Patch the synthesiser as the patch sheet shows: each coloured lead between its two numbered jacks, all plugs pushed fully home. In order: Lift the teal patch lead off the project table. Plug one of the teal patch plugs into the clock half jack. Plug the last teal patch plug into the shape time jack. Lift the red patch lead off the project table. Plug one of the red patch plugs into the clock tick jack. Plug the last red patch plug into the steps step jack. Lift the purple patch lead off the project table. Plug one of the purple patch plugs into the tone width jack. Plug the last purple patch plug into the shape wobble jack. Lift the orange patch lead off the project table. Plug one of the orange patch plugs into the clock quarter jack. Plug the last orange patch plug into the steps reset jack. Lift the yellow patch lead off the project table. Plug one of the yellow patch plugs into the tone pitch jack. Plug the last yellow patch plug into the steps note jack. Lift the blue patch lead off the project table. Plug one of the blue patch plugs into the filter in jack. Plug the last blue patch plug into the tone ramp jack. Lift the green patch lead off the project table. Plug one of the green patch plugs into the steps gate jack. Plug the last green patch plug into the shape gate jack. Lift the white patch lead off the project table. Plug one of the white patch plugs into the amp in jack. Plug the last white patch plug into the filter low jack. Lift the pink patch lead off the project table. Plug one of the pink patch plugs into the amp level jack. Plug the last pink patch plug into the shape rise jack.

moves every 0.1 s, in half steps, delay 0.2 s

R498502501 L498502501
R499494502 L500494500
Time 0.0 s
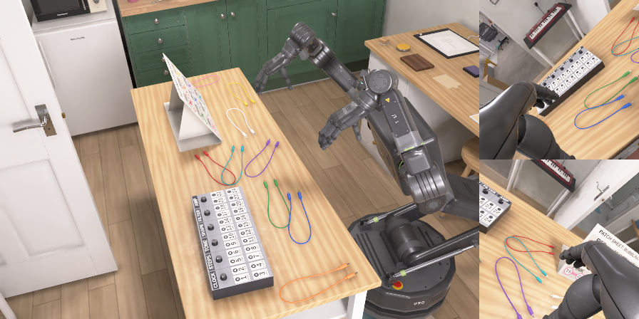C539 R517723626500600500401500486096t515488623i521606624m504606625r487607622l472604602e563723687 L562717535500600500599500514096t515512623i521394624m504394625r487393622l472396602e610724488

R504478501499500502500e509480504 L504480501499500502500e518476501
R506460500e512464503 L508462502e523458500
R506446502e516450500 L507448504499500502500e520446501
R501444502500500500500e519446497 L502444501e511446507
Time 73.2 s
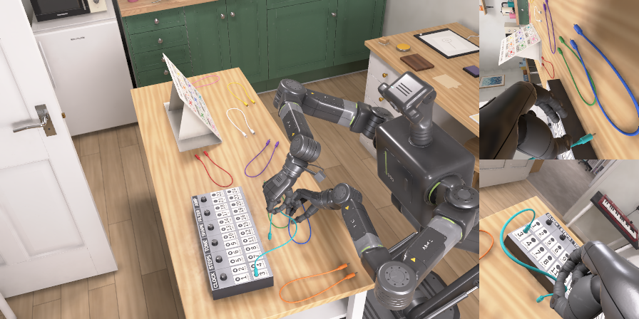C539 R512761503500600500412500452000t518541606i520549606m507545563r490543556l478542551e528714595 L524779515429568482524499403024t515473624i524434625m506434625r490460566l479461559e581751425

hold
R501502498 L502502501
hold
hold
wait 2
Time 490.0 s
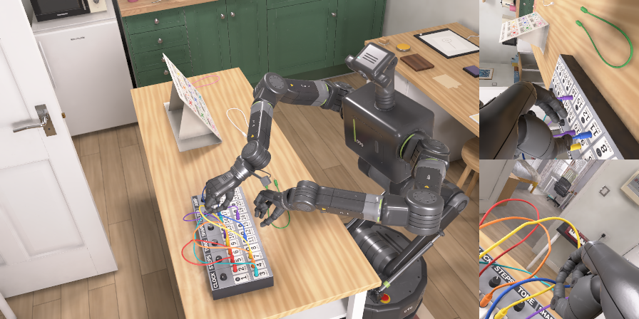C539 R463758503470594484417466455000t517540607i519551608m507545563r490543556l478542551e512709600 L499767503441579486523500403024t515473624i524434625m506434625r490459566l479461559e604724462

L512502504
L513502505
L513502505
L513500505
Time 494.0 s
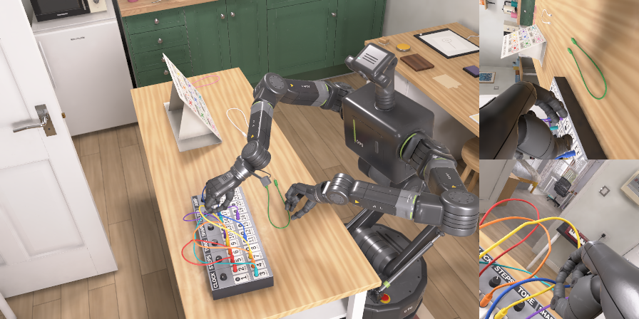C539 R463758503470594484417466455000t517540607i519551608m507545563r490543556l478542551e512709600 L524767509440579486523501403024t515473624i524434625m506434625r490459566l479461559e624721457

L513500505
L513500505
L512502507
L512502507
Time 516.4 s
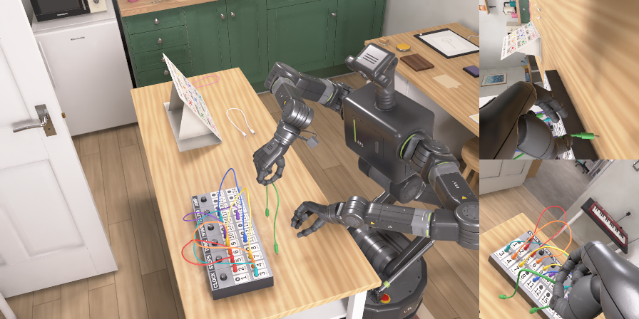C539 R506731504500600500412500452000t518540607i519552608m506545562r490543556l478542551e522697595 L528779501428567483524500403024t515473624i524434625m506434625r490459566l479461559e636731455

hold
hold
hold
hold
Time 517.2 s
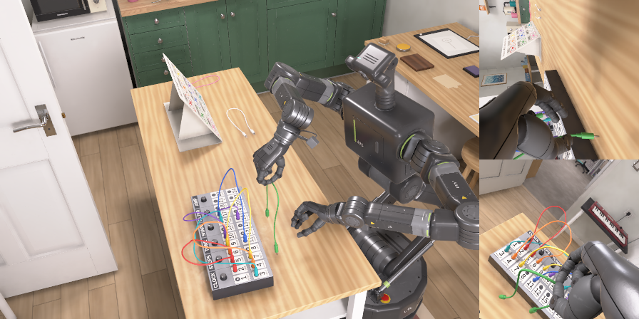C539 R506731504500600500412500452000t518540607i519552608m506545562r490543556l478542551e522697595 L528779501428567482524500403024t515473624i524434625m506434625r490459566l479461559e636731455

L450540505467500494500
L451540503469500495500
R503500504 L454538500475500496500
L466532495486500497500
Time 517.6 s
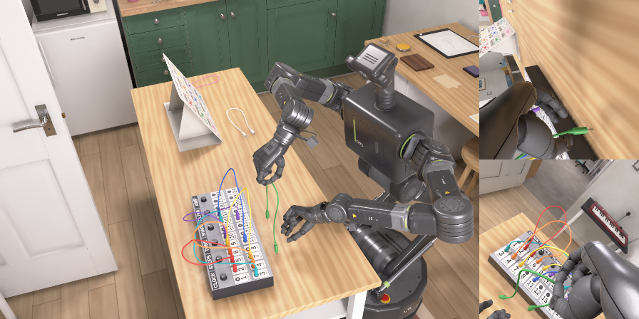C539 R506731504500600500412500452000t518540607i519552608m506545562r490543556l478542551e522697595 L518786500431566469523479405024t515473624i524434625m506434625r490459566l479461559e622727457

L476524494
L483518493
L488512496
hold
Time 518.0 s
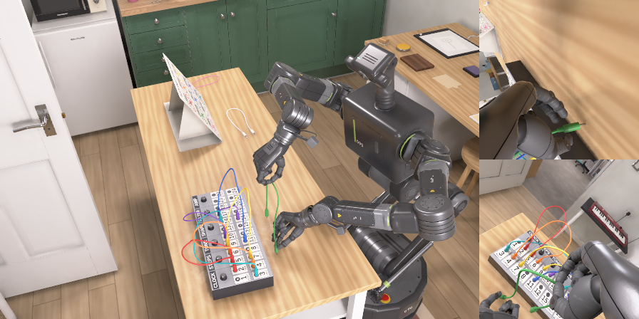C539 R506731504500600500412500452000t518540607i519552608m506545562r490543556l478542551e522697595 L511792498433564463522470407024t515473624i524434625m506434625r490459566l479461559e611727459

hold
hold
hold
L501502503
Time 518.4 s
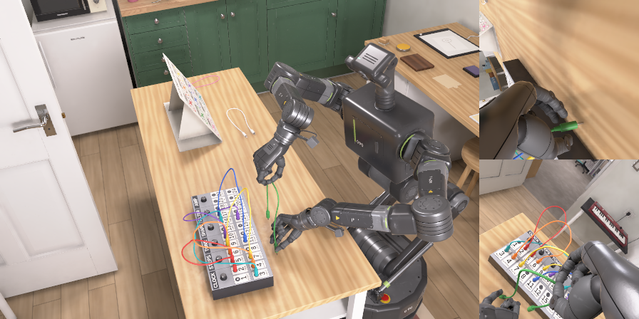C539 R506731504500600500412500452000t518540607i519552608m506545562r490543556l478542551e522697595 L510793498433564463522470407024t515473624i524434625m506434625r490459566l479461559e610728459

hold
hold
hold
hold
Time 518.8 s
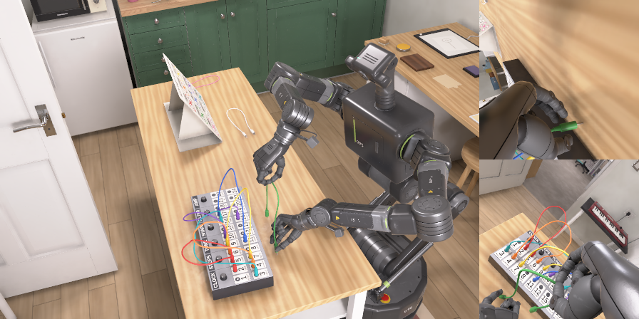C539 R506731504500600500412500452000t518540607i519552608m506545562r490543556l478542551e522697595 L510793498433564463522470407024t515473624i524434625m506434625r490459566l479461559e610728459

hold
hold
hold
hold
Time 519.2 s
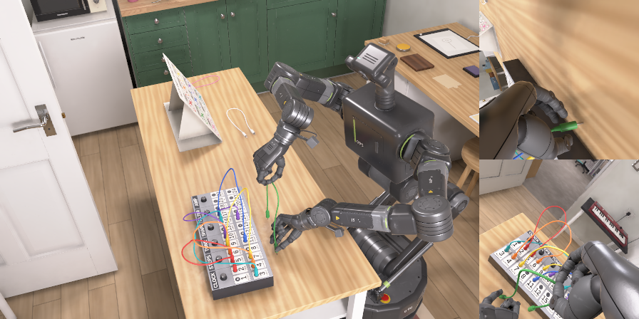C539 R506731504500600500412500452000t518540607i519552608m506545562r490543556l478542551e522697595 L510793498433564463522470407024t515473624i524434625m506434625r490459566l479461559e610728459

hold
hold
hold
hold
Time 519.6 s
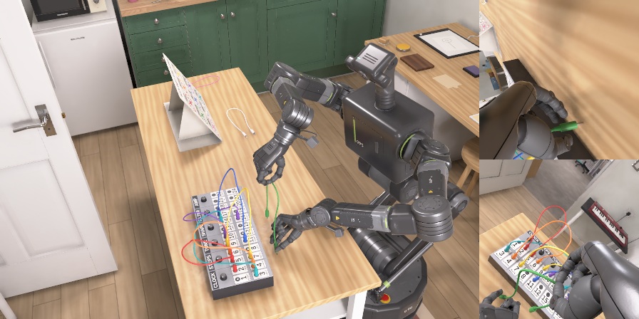C539 R506731504500600500412500452000t518540607i519552608m506545562r490543556l478542551e522697595 L510793498433564463522470407024t515473624i524434625m506434625r490459566l479461559e610728459

hold
hold
hold
hold
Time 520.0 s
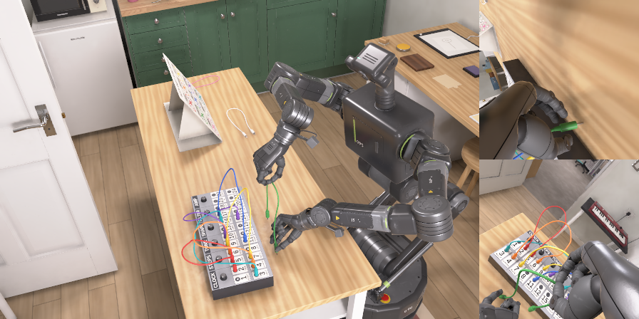C539 R506731504500600500412500452000t518540607i519552608m506545562r490543556l478542551e522697595 L510793498433564463522470407024t515473624i524434625m506434625r490459566l479461559e610728459

Lt500498500i500503500m500503500
Lt500495500i500505500m500505500
Li500505500m500505500
Lt500496500i500505500m500506500
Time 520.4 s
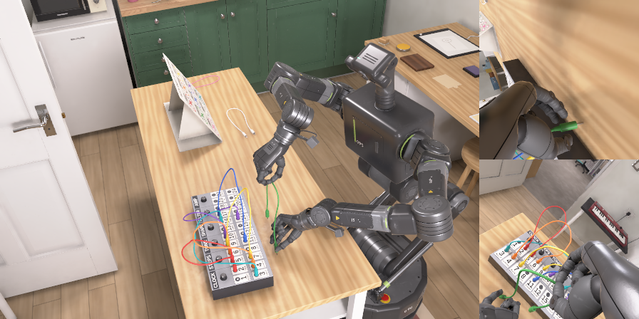C539 R506731504500600500412500452000t518540607i519552608m506545562r490543556l478542551e522697595 L510793498433564463522470407022t515472624i524435625m506435626r490459566l479461559e610728459

Lt500496500i500505500m500506500
Lt500496500i500505500m500506500
Lt500496500i500506500m500506500
Lt499500500m500506500
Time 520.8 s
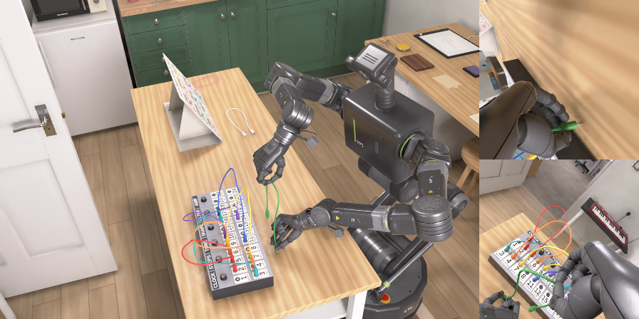C539 R506731504500600500412500452000t518540607i519552608m506545562r490543556l478542551e522697595 L510793498433564463522470407009t515466624i524442626m506443626r490459566l479461559e610728459

Lt500497499i499502499m500502499
Lt501491497i498503498m500503497r500500499l500499499
Lt501484495i498504498m499504497r500500497l501500497
Lt501488497m499504498
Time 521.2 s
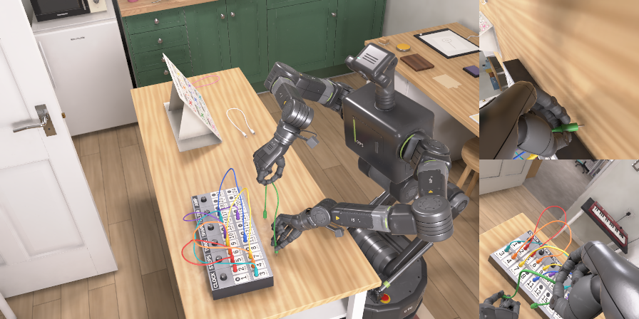C539 R506731504500600500412500452000t518540607i519552608m506545562r490543556l478542551e522697595 L510793498433564463522470407007t515467625i524445626m506446626r490459566l479461559e610728459

Lt501490497r500500497l501500497
Li499506498r500500497l501500497
hold
Lr500500497l500500498
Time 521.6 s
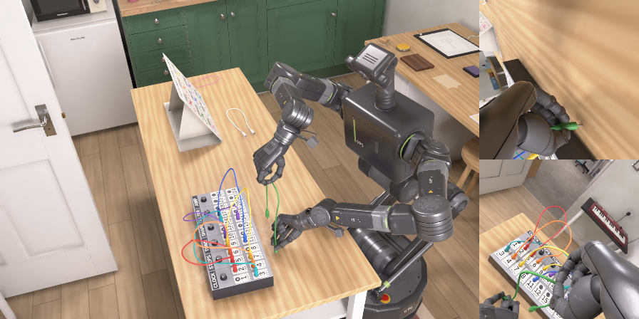C539 R506731504500600500412500452000t518540607i519552608m506545562r490543556l478542551e522697595 L510793498433564463522470407005t515464624i524443626m506445625r490459562l479461556e610728459

hold
Lt500492498r500499497l500499498
hold
hold
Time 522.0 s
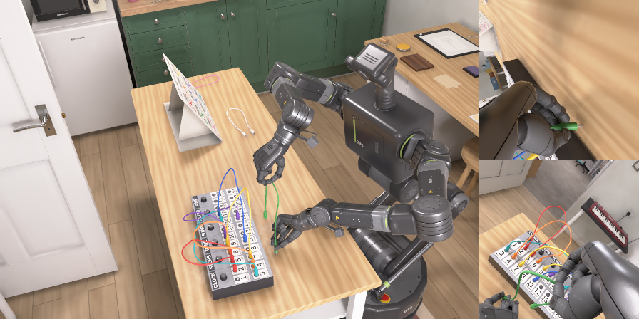C539 R506731504500600500412500452000t518540607i519552608m506545562r490543556l478542551e522697595 L510793498433564463522470407004t515464624i524443626m506446625r490460559l479461554e610728459

Lr500499498l500499499
hold
hold
Lt501491497r499499499l500499499
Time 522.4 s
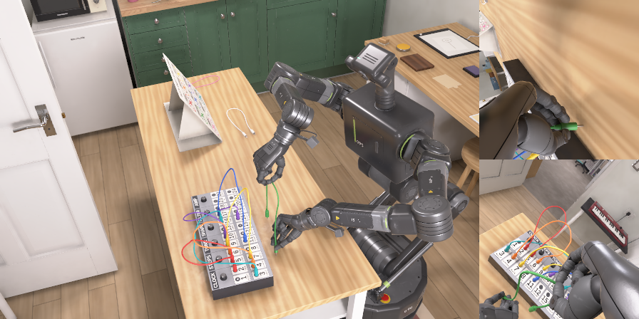C539 R506731504500600500412500452000t518540607i519552608m506545562r490543556l478542551e522697595 L510793498433564463522470407005t515464624i524444626m506446625r490458557l479459552e610728459

hold
hold
hold
hold
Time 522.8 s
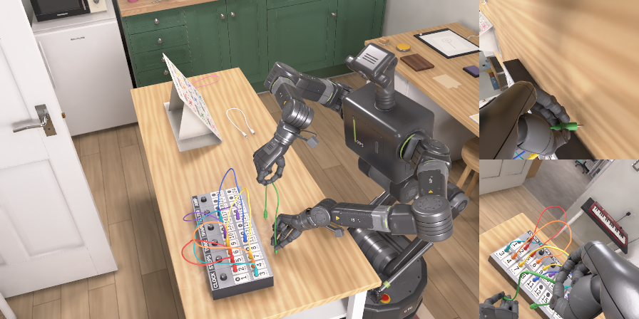C539 R506731504500600500412500452000t518540607i519552608m506545562r490543556l478542551e522697595 L510793498433564463522470407004t515464624i524444626m506446625r490457556l478458551e610728459

hold
hold
hold
R495480502497500505500 L502476501506500501500
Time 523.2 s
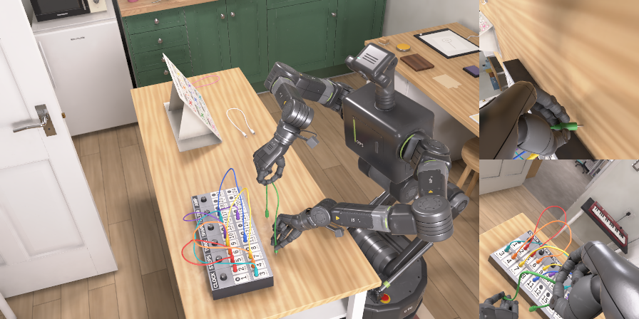C539 R506731504500600500412500452000t518540607i519552608m506545562r490543556l478542551e522697595 L510793498433564463522470407004t515464624i524444626m506446625r490457556l478458551e610728459

R487456502494500511500 L500448500516500500500
R479432500491500518500 L497422496525500500500t500491497i499507497r500499500
R471422498489500521500 L494414494530498498500
R458420493487500525500e522476496 L485414490533498497500t500490497e515510497
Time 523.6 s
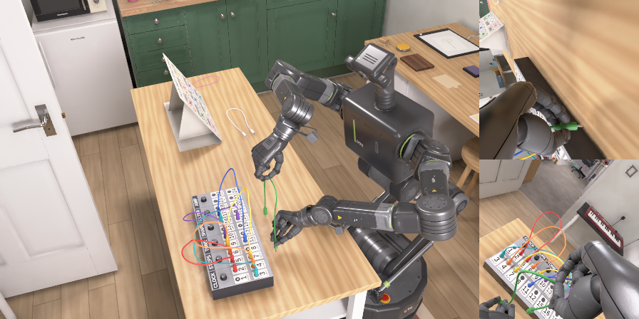C539 R504725504495600497412494452000t518540607i519552608m506545562r490543556l478542551e523695596 L510786498433567468522477405004t515464624i524444626m506446625r490457556l478458551e612726459

R447432489489500524500e520484493 L471428487535500498500t502489496i498506498m500505497e496516495
R427454488491500520500e507506483 L449452484530500500500
R413478485491500516500e494528474 L431478485521500500500t502488496i498506498m500506497
R404498484492500511500i505480484 L420494484516500500500t501490497m500505498
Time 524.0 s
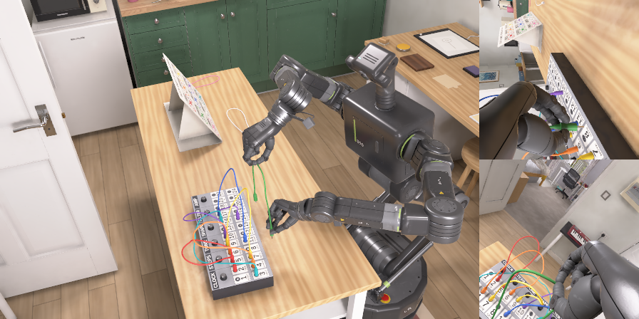C539 R494709501479597489415476453000t518540607i519552608m506545562r490543556l478542551e527691596 L506770495433573484523500403004t514464624i524444625m506446625r490457556l478458551e616728458

R408508485494500511500 L422504485516500500500t501491497i499506498
R437520491495500509500 L445520488
R471536496496500507500 L471536496504498500500t501490497
R489536503 L491534500t501489497i498507498
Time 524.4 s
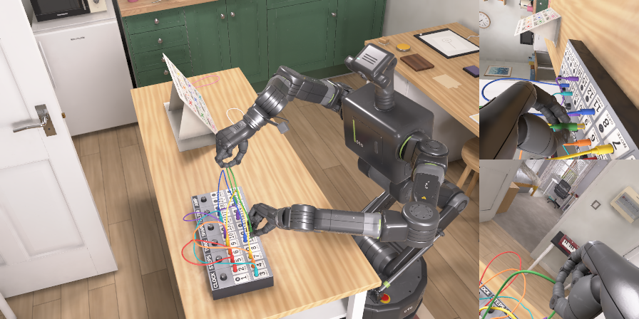C539 R475709497472595485417468454000t518540607i519552608m506545562r490543556l478542551e526698590 L490769492433574494523513403004t515464624i524444625m506446625r490457556l478458551e603735461

R497528505 L499526502t501491497i498506498
R503514504 L501514503499500502500
Lt501490497
hold
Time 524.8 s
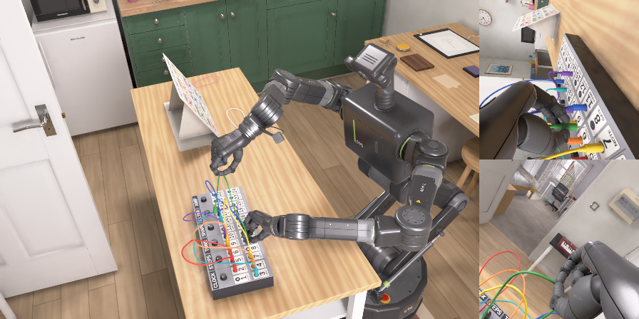C539 R472715496470594484418466455000t518540607i519552608m506545562r490543556l478542551e522701591 L488775491433574494524514404004t515464624i524444626m506446625r490457556l478458551e599740462

hold
hold
R500502504
hold
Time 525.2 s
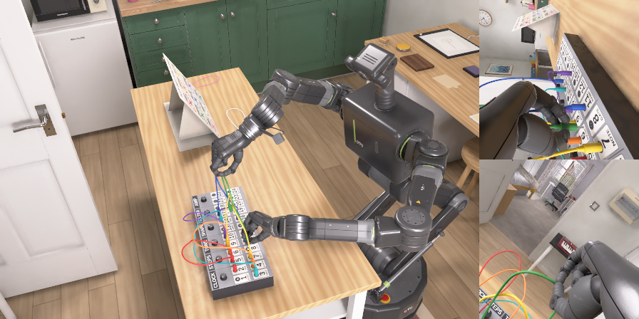C539 R472715496470594484418466455000t518540607i519552608m506545562r490543556l478542551e522701591 L487776491433574494523514404004t515464624i524444626m506446625r490457556l478458551e599740462

hold
hold
hold
hold
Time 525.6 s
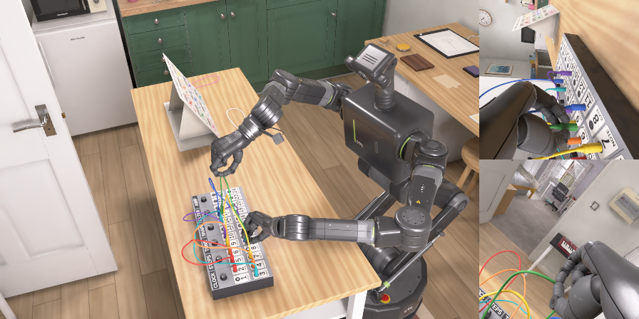C539 R472715496470594484418466455000t518540607i519552608m506545562r490543556l478542551e522701591 L487776491433574494523514404004t515464624i524444626m506446625r490457556l478458551e599740462

hold
hold
hold
hold
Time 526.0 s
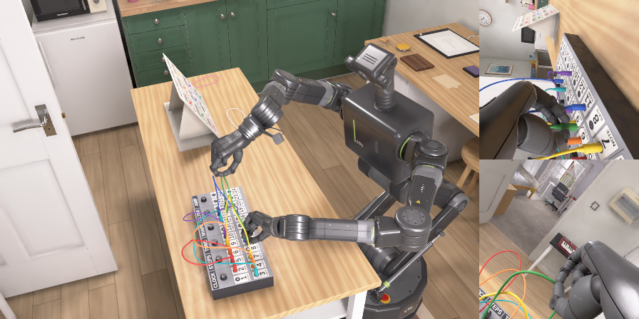C539 R472715496470594484418466455000t518540607i519552608m506545562r490543556l478542551e522701591 L487776491433574494523514404004t515464624i524444626m506446625r490457556l478458551e599740462

hold
hold
hold
R503504504 L501502503502500501500
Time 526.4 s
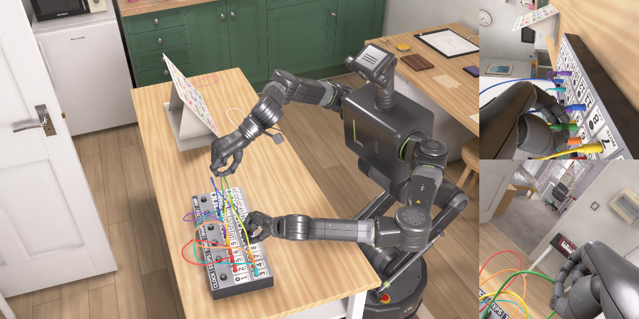C539 R472715496470594484418466455000t518540607i519552608m506545562r490543556l478542551e522701591 L487776491433574494523514404004t515464624i524444626m506446625r490457556l478458551e599740462

R503508504 L502504501504500500500e499500502
R503512504 L502506501505500498500
R503512504 L502506501505500498500
R503514504 L503508504505500498500
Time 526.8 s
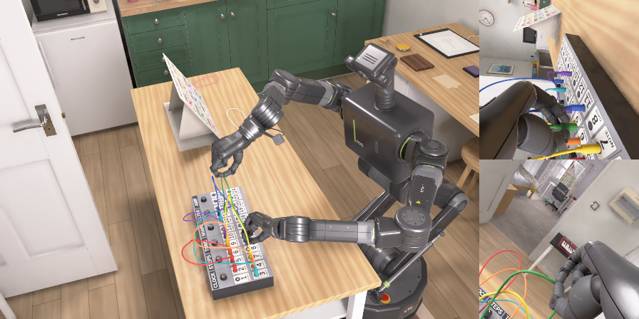C539 R472716496470594484418466455000t518540607i519552608m506545562r490543556l478542551e522701591 L487776491433574496524516404004t515464624i524444626m506446625r490457556l478458551e600740462

R503512504 L502508501504500500500
R503512504 L501510503
R502512505 L501512503502500501500
R500512504 L501510503
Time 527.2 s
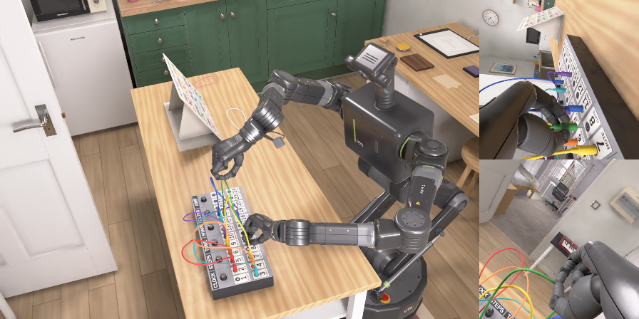C539 R472718496470594484418466455000t518540607i519552608m506545562r490543556l478542551e521702592 L488778491434575499524519405004t515464624i524444626m506446625r490457556l478458551e600742462

R500512504 L501510503
R501512503 L501512503
R503512504 L501512503
R503510504 L501514503
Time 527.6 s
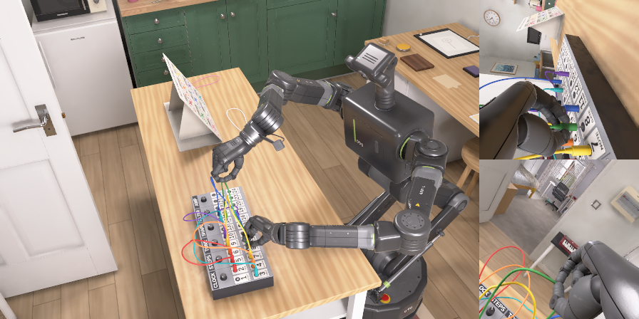C539 R472721496470594484418466455000t518540607i519552608m506545562r490543556l478542551e520703592 L488780491433574499523520405004t515464624i524444626m506446625r490457556l478458551e600744462

Lt502488496i499507497m500506497
Lt502487496
Lt502486495i498508497m500507497
hold
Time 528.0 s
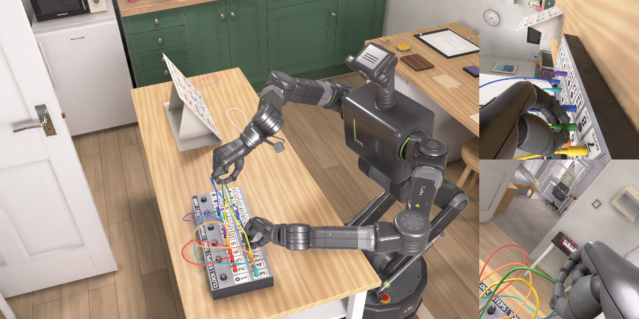C539 R472722496470594484418466455000t518540607i519552608m506545562r490543556l478542551e519704593 L487781491433574499524520405004t514464624i524445625m506446625r490457556l478458551e600745462

hold
hold
hold
hold
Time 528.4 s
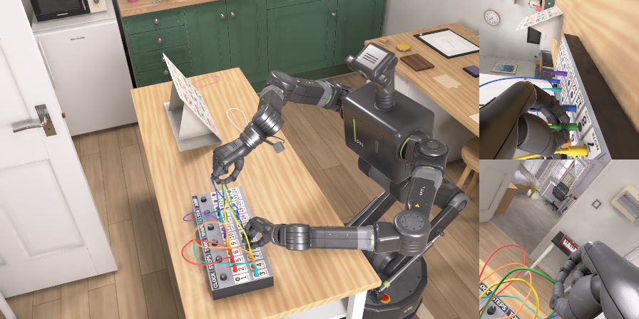C539 R472722496470594484418466455000t518540607i519552608m506545562r490543556l478542551e519703593 L487781491433574499523520405003t514464624i524444625m506446625r490457556l478458551e600745462

hold
L503504504t502488496i499507498m500506497r500500501l500500501
L503502504t501494499i499502499m500500499r500500503l501501503
Lt501502500i500496500m500495500r500504506l501502507
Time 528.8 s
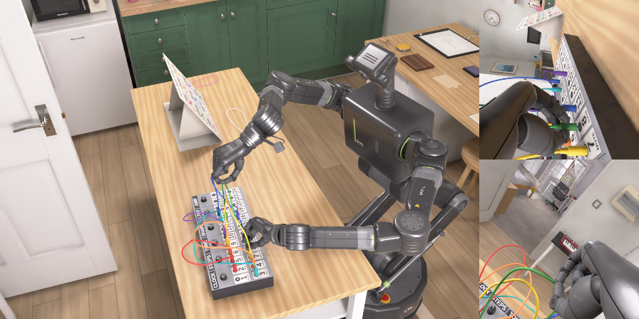C539 R472722496470594484418466455000t518540607i519552608m506545562r490543556l478542551e519703593 L488781491433574499523520405004t514464624i524444625m506446625r490457556l478458551e600745462

L501502503498500499500t500504501i500494500m500493500r500504506l500502504
L500496504489502494500t501505500i500495499m500493500r500502506
L499490506482502488500i500496500m500495500r500500504l500500502
L498486508475502487500t500501500i500499500r500499503
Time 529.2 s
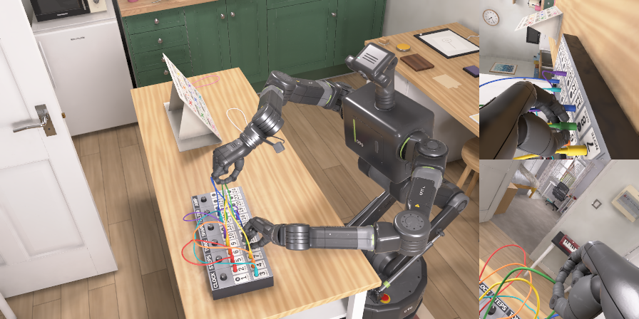C539 R472722496470594484418466455000t518540607i519552608m506545562r490543556l478542551e519703593 L488781491435576497523517404012t515467624i524439625m506440625r490461563l478461556e599743463

L498486508475502487500e474442518
L499490506482500491500l500500502e479462514
Le492482507
hold
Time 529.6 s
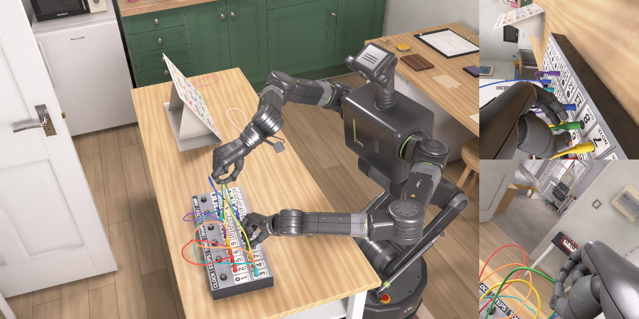C539 R472722496470594484418466455000t518540607i519552608m506545562r490543556l478542551e519703593 L487779491441580487523501403015t515468624i524438625m506438625r490460566l478460558e595735465

Lm500499501l501500501
hold
R500502504
hold
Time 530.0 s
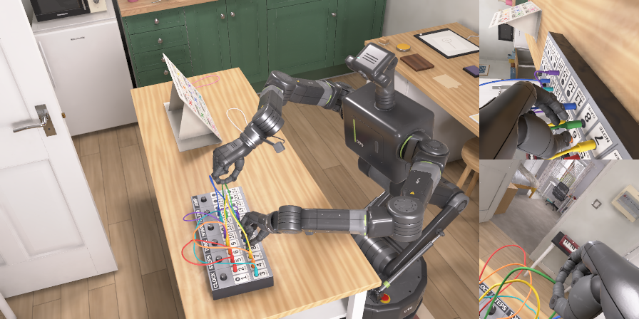C539 R472722496470594484418466455000t518540607i519552608m506545562r490543556l478542551e519703593 L487778491442580486524499403015t515468624i524438625m506438625r490460566l479461560e595733465

hold
hold
Lm500500501
hold
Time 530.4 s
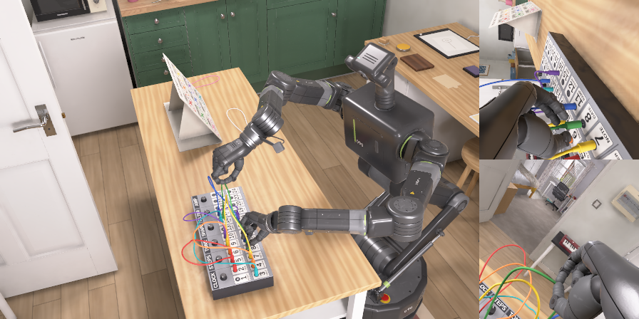C539 R472722496470594484418466455000t518540607i519552608m506545562r490543556l478542551e519703593 L487778491442580486523500403015t515468624i524438625m506438625r490460566l479461560e595733465

hold
hold
Lm500499500
Lt500499500i500501500m500502499
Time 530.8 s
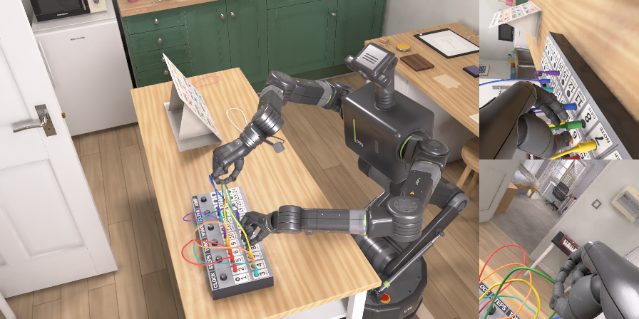C539 R472722496470594484418466455000t518540607i519552608m506545562r490543556l478542551e519703593 L487778491442580486523500403015t515468624i524438625m506438626r490460566l479461560e595733465

L500502504t500495500i500505500m500507499
L500502504500500500500m500506499
L500502504t500495500i500505500m500505500
L500500504502500501500t500495500i500505500m500505500
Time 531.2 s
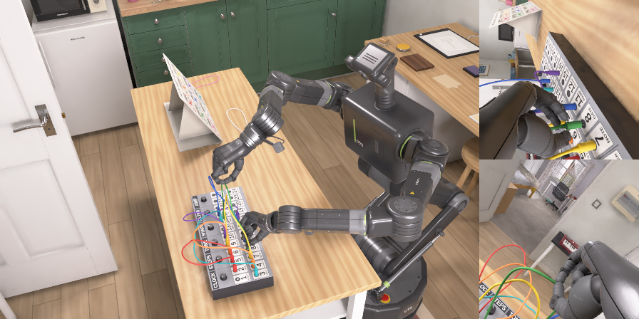C539 R472722496470594484418466455000t518540607i519552608m506545562r490543556l478542551e519703593 L487778491442580486523500403009t515466624i524441625m506443625r490460566l479461560e595733465

Lt501500500i500501500
Lm500505500
L501502503t500500499m500505500
Lt500497499i499502499m500503499
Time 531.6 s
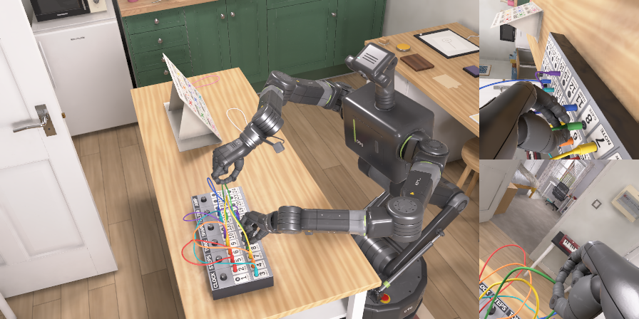C539 R472722496470594484418466455000t518540607i519552608m506545562r490543556l478542551e519703593 L487778491442580487523501403003t515464625i524443626m506448625r490460566l479461560e595734465

Lt501491497i499505498m500502498r500500499l500500499
Lt501490498r500500497l500500497
L501502503t501489497i499505498m500502498
L502504501t501489497i499506498r500500497
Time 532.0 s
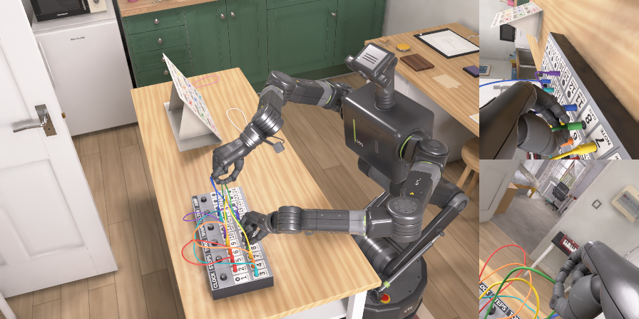C539 R472722496470594484418466455000t518540607i519552608m506545562r490543556l478542551e519703593 L487779491442580486523501403001t515463624i524444625m506451625r490460566l479461559e595734465

L500506500t502488496m499504498r500500497l500500498
L501510498t502487496i498507498l501499498
L501514498r500500497l501499498
L502520496t503486495i498508497m500505497l500499498
